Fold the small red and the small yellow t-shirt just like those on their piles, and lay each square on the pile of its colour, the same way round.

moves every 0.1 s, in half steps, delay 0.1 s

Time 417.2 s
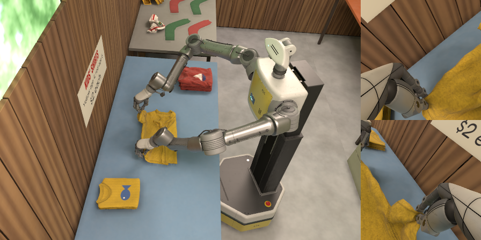C548 R461870604492600496411491456000t520556629i527562636m504558635r488553631e543798685 L468880529491600501599509487000t517458634i526444636m506447635r488449631e556786474

R554488501497494505500t503528481 L527492498502502508500t507454472
R554494501497494505500t503528481 L527496498502502508500t507454472
R554500501496494507500t503528481 L529500499502502508500t507454472
R553506503496494507500t503528481 L529504499502500508500t507454472e513524480
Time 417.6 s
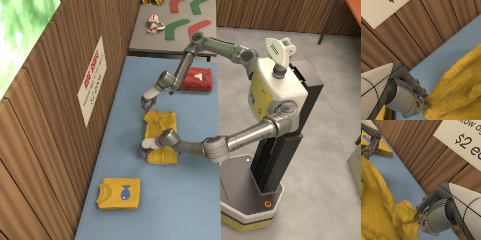C548 R473868604488599494413486452000t520556629i527562636m504558635r488553631e550800692 L473879529485599502598515486000t517458634i526444636m506447635r488449631e560790466

R551514502494494506500t503528481 L527506498502502511500t507454472e516524479
R550518503494494506500t503528481 L527508498502502511500t507454472e515530481
R548524502496494507500t503528481 L527510498502502508500t507454472e517534480
R547528501496494507500t503528481 L525514497502502508500t507454472e520540480
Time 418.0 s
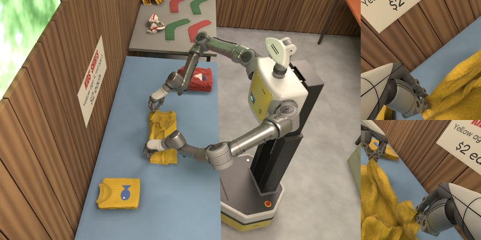C548 R483871605483598489416480449000t520556629i527562636m504558635r488553631e558805698 L479881529477597503596523485000t517458634i526444636m506447635r488449631e563795461

R544530502496496507500t503528481 L524514499502502511500t507454472e517538485
R544534502495496508500t503528481 L524516499502502511500t507454472
R540536500495496508500t503528481 L524518499502502511500t507454472
R535536501495496508500t503528481 L522520500502502511500t507454472
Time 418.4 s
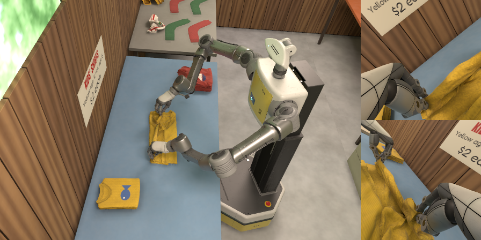C548 R492878606478596485420473447000t520556629i527562636m504558635r488553631e567814701 L483884529470595505594530484000t517458634i526444636m506447635r488449631e568803458

R528534501495496508500t503528481e532542502 L517520499502500508500t507454472
R522530500494498506500t503528481 L513516499501500506500t507454472
R514522500t503528481 L510512499501502506500t507454472
R512514500499500502500t503528481 L508508498t507454472
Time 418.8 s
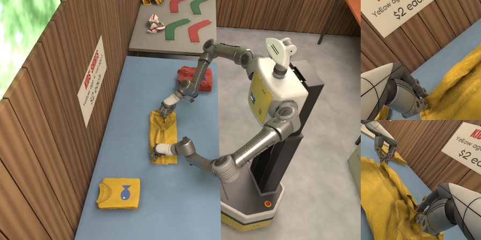C548 R497886606473595481422467446000t520556629i527561636m504558635r488553631e573822702 L486888529465593506592536484000t517458634i526444636m506447635r488449631e571810456

Rt503528481 Lt507454472
R503500499499500502500t503528481 L501500498502500501500t507454472
R501498498t503528481 L501498498t507454472
Rt503528481 Lt507454472
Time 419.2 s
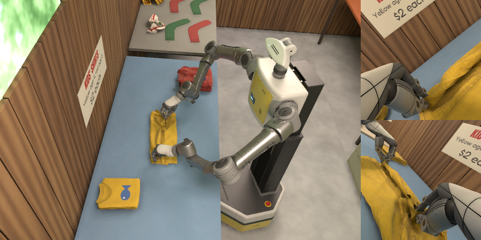C548 R498887606472594481423466446000t520556629i527561636m504558635r488553631e575823702 L487889529463593507591537484000t517458634i526444636m506447635r488449631e572811456

Rt503528481 Lt507454472
Rt503528481 Lt507454472
Rt503528481 L500498500t507454472
Rt503528481 Lt507454472
Rt503528481 Lt507454472
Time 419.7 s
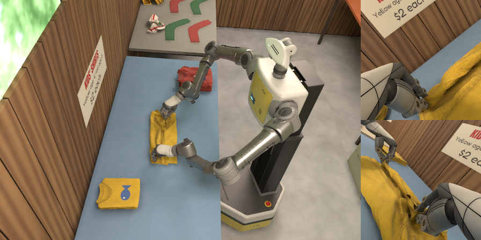C548 R498887606472594481423466447000t520556629i527561636m504558635r488553631e575823702 L486889529463593507591537484000t517458634i526444636m506447635r488449631e572811456

Rt503528481 Lt507454472
Rt503528481 Lt507454472
Rt503528482 Lt507455473i492529485
Rt502521488i494477489m501491495r500503500 L501496498t505462480i494523489m500509495r500497500
R503496499t498501499i496490495m502500498r500508500 Lt501484493i498505497m501498498r500491500
Rt496483505i498502499m502507500r500512500 Lt499503499i499490500m501489500r500489500
Rt496478505i499505499m502508500 Lt499508500i499489499m501487500
Rt495474506i498504499m502508500r500507500 Lt498512501i499490499m500488501r500491500
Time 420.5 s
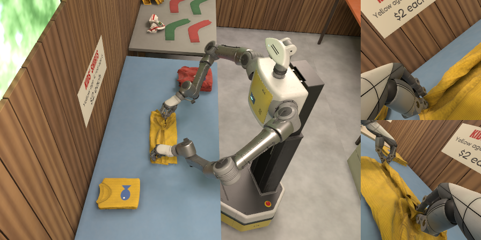C548 R498887606472594481423466447000t519551630i526564636m506562635r488562631e575823702 L486889529463593507591537484001t517456633i525439636m507440634r488440631e572811456

Rt497486503m501504501 Lt499508501i500495499m500494501r500494500
Rt499497501m500501501 Li500499500m500499500
Rt500501500i500502500m499501500r500503500 L503496499t500501500i500499500m499500500r500498500
R504494498t500499500i501504501m499503500r500505500 L506492499t499504500i500497500m500497500r500495500
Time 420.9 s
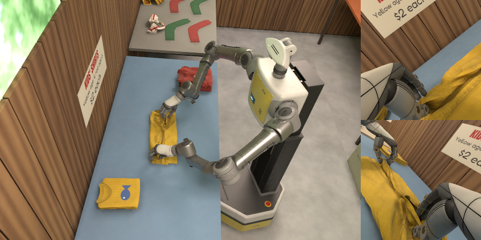C548 R498887606472594481423466447019t515532635i524567635m507568636r488567631e575823702 L486889529463593507591537484018t516466634i525432635m507432635r488433631e572811456

R506486499t500501500i501500501m500501500r500501500 L507488497t500501500i500499500m500499500r500498500
R509480501t500497500i500503500m500503500r500503500 L508482498t499503500i500497500m500497500r500496500
R512476503 L512476500m500498500
R509474501501496498500 L513474499499502497500e494472494
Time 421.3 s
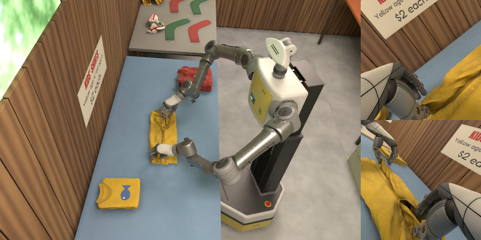C548 R499884606472594481423466447022t515532635i525570636m506570635r488571631e575821703 L487886529463593507591537484023t515469634i525430635m506430635r488429631e572808454

R504472498502494497500t500500499i501500500m501500500r501500500 L511474498499506494500
R498464496505492496500t500499500i500501500m500501500r500501500 L510466495498510492500t500501500i500499500m500499500
R495454492507488493500 L515458495498514489500r500499500
R494450487508482491500t500498500i500502500m500502500r500502500 L521456492497520486500t500502500i500499500m500499500
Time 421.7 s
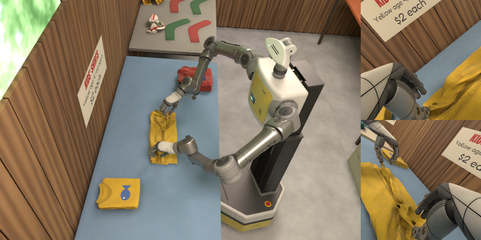C548 R499877606476595482425470442025t515530634i525572635m507571635r489572631e569810704 L490880529468595508592533478026t515470634i525428635m506428635r488427631e571798452

R490452482509476489500i500501500m500501500r500501500 L528458489495528485500i500499500
R488460478509474489500t500498500i500501500m500502500r500501500 L530466486494532484500i500499500m500499500r500499500e501422487
R486468474509474489500t500499500m500501500r500501500 L529472485494532487500t500501500i500499500m500499500e500426493
R483474470510476492500t500499500i500501500m500501500e462458481 L530476483494532487500t500501500i500499500m500499500r500499500e502434497
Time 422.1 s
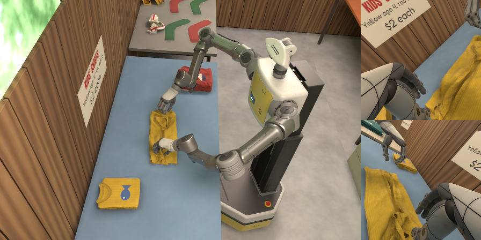C548 R497869602486598485434480427029t515528634i525573635m507573635r489574631e558793700 L496872527480598509588522458028t515472634i525427635m506427635r488426631e572782448

R481474467510476492500t500499500i500501500m500501500r500501500 L529478481494534487500i500499500m500499500r500499500
R480478461510476492500i500501500r500501500 L528480478493534488500t500501500i500499500m500499500r500499500
R478478457510476495500t500499500i500501500m500501500r500501500e424394423 L528482478492534490500t500501500i500499500m500499500e500470504
R478484453509476494500t500499500i500501500m500501500r500501500 L528486475492534490500t500502500i500499500m500499500r500499500e496454510
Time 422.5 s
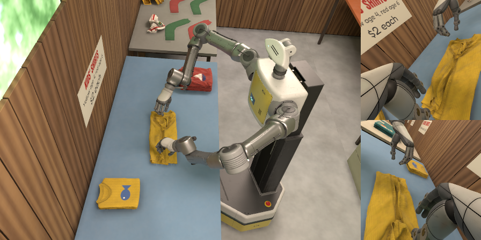C548 R493864596494599489446487416030t515527634i525574635m507574635r489575631e550786694 L501868523490599508578513439030t515472634i525426635m506426635r488425631e573773447

R475482453508476495500t500499500r500501500 L529488473494534491500i500499500m500499500
R479488455507478497500t500499500i500501500m500501500r500501500 L526490474493530493500i500499500m500499500r500499500
R478488460507482500500t500499500e455426403 L521492478493526496500
R480490461507484500500t500499500i500501500m500501500r500501500e462438400 L521494478495526497500t500501500i500499500m500499500r500499500
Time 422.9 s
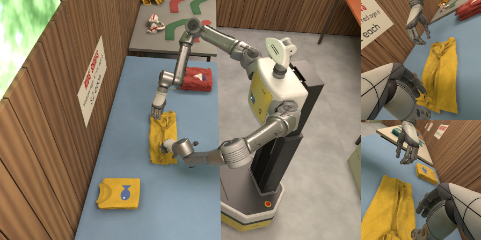C548 R487862585499600494464494407033t515526634i525575635m507576635r489576631e534760670 L508865517497600504559505419033t515474634i525425635m506425635r488424631e574762448

R478492457507484500500t500499500e468478423 L522494476495528497500
R477492450506482499500e473532457 L522494473497530498500
R482494450504482498500t500499500e479554477 L520496477497528498500
R482496458504484498500e478556472 L517498477497526498500
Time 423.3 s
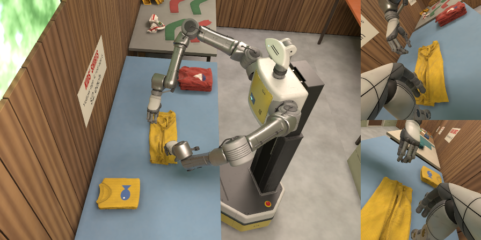C548 R481860575500600498476498403034t514526634i525576635m507576635r489577631e529762659 L512865512499600501540502408035t514475634i525424635m506424635r488423631e575760447

R484498466503486499500e482542469 L516496482498522499500
R489498472502490501500 L511498486498516499500
R496496483 L508498491
R500498496500498500500
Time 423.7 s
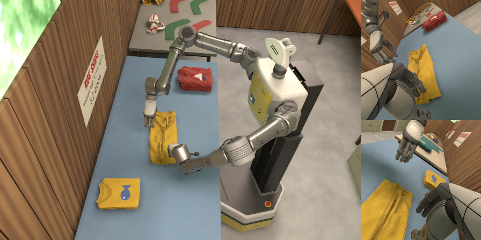C548 R478860568501600500486501401035t514525634i525576635m507576635r489577631e526767654 L515864508500600500526500404035t514475634i525424635m506424635r488423631e576759447

R502498501 L503498502501500498500
hold
hold
hold
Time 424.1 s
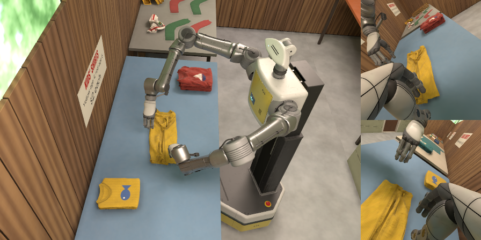C548 R478860568501600500486500401035t514525634i525576635m507576635r489577631e526768654 L515864508501600500526500403035t514475634i525424635m506424635r488423631e576760447

hold
hold
R503500502
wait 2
L502498501
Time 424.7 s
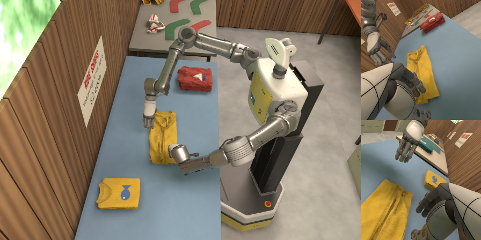C548 R478861568501600500486500401035t514525634i525576635m507576635r489577631e526768654 L515864508501600500526500403035t514475634i525424635m506424635r488423631e576760447

hold
R503498499 L502500501
R504500490 L502502504499502502500
R504504479500498500500i500501500 L502504504500504500500i500499500m500499500r500499500
R504508467502496501500 L501506506502504501500
R505512458503494499500 L502510508502504501500
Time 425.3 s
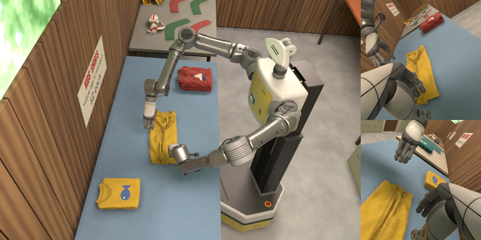C548 R478861566501600500487500401035t514525634i525576635m507576635r489577631e525769652 L515865509500600500525500403035t514475634i525424635m506424635r488423631e575760447

R506516449503492499500 L502516511503506499500
R507522445502492501500m500501500r500501500e484526440 L500518514504508500500t500501500
R506524442502494501500 L498520518503508502500
R508526443503494502500 L499522521502506501500
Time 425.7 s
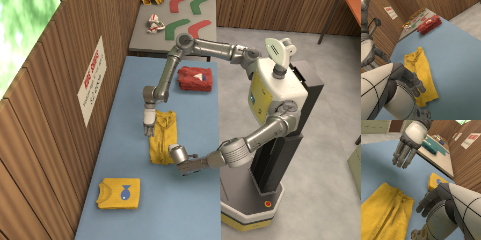C548 R479866554501600503493503400035t514525634i525577635m507577635r489577631e522774639 L514869511500600503520503402036t514475634i525423635m506423636r488422631e573766448

R508528446503492502500 L498524522502506501500
R507530448502492501500 L497526524502508501500
R506534449502494501500 L498526525503508502500
R506534449502494501500 L496526528504508500500
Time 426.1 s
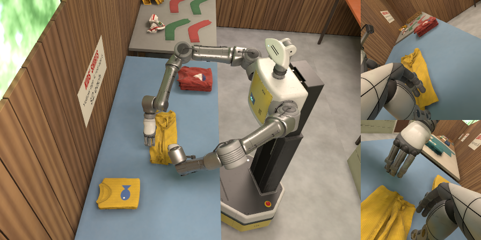C548 R480873542501600505498505400036t514525634i525577635m507577635r489578632e521781627 L513875516500600504514504401036t514476634i525423635m506423636r488422631e569772451

R507532448502492501500e504542438 L494526532503510499500
R508536453502494501500e505544437 L494528536502508501500
R507542459502494501500e509552442 L494532536502508501500
R506546468e511554450 L494536532502506501500
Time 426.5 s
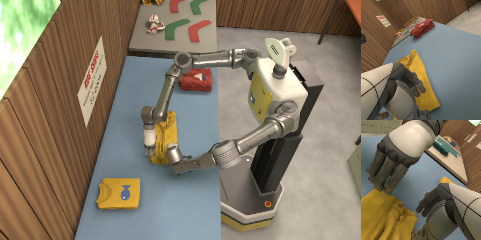C548 R481881530501600507503507400036t514525634i525577635m507577635r489578632e522790615 L512882523500600507508507401036t514476634i525423635m506423636r488422631e565780457

R505544484500498500500e511548464 L497538519
R504538498 L500534507
R504530500 L503528499
R503520502 L503520499
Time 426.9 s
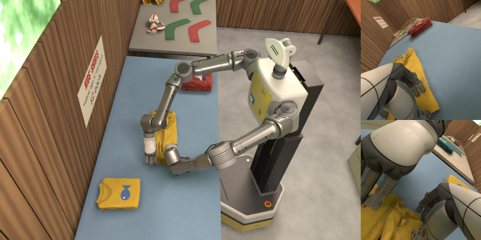C548 R481891527501600507505507400036t514525634i525577635m507577635r489578632e523798610 L511890527500600507505507400036t514476634i525423635m506423636r488422631e563787460

L502510501
R503500502t500499500
hold
hold
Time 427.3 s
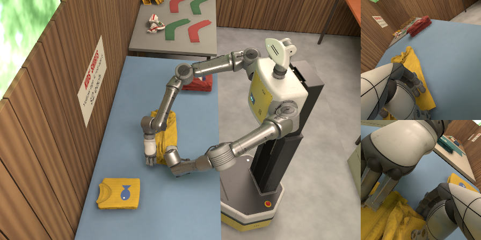C548 R481893527501600507505507400036t514524634i525577635m507577635r489578632e524799610 L511892527500600507506507400036t514476634i525423635m506423636r488422631e563788460

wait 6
Ri500501501
hold
hold
hold
hold
Ri500502500
L502500501
hold
Rt500501500i500499500m500498500r500498500 Lt500499500i500501500m500502500r500502500
R502500504t500506499i500496499r500495500 L502498504t500496500r500504500
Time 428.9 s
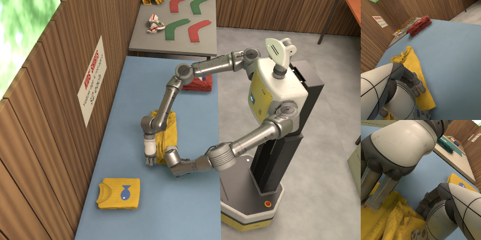C548 R481893527501600507505507400036t514524634i525577635m507577635r489578632e524799610 L511892527500600507506507400036t514476634i525423635m506423636r488422631e563789460

R503500507t502521495i499488497m500494498r500494500 L501500506t501486497i499507499m500504499r500506500
R502500508t504536487i498479494m500490497r500495500 L500500507t500498500i500502500m500503500r500502500
R502500508t505541481i498476492m499487496r500496500 L502498508t500498500i500504500m500505500r500503500
R503498507t503530484i498482493m499488496r500496500 L503498507t500501502i501503501r500502500
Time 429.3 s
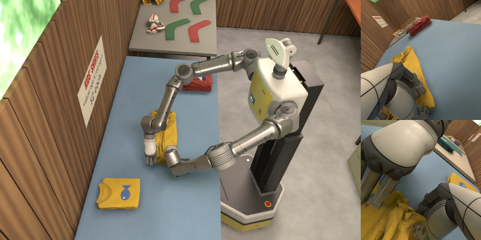C548 R481893528501600507505507400003t519547628i524563632m507569633r489572632e523799611 L511893528500600507506507400025t516468633i524427635m506427635r488427631e563789461

R503498507t502523488i498482493m500491497r500495500 L503500507t501485496i499509498m500504498r500504500
R502498508t502522488i497480492m500492498r500495500 L503500507t504467487i498519494m500509496r500505500
R504500509t502523488i498478492m500491498r500495500 L502500508t506457478i497525490m499514495r500506500
R504502509t502524487i497477491m500490497r500496500 L502500508t503470483i498518492
